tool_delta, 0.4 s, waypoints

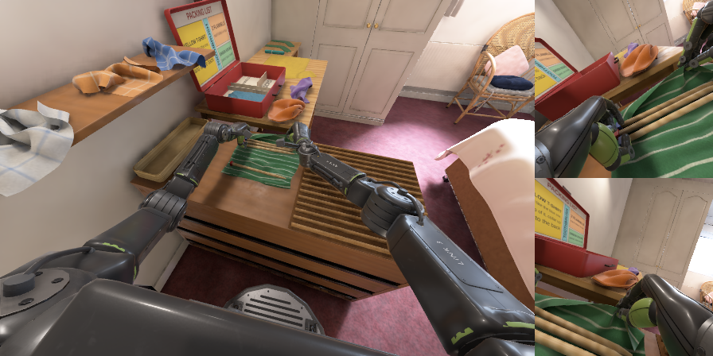R 95 481 648, -29 70 65, 24 -60 76, 0, tips 14 42 125, 21 51 126, 4 49 126, -12 47 122, -27 49 109. L -91 515 645, 23 94 24, -22 29 -93, 9, tips 18 -30 106, 18 -64 108, 7 -43 74, -10 -40 66, -21 -39 59. Base. Head 12 50. Camera 1234, 0 77 64, 100 0 0

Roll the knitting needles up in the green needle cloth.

R500500500t504519492i500489495m501494497r500500500l500500500 L510514486493499502501t500500500i499499500m500500500r500500500l501500499 B500500500 E499500
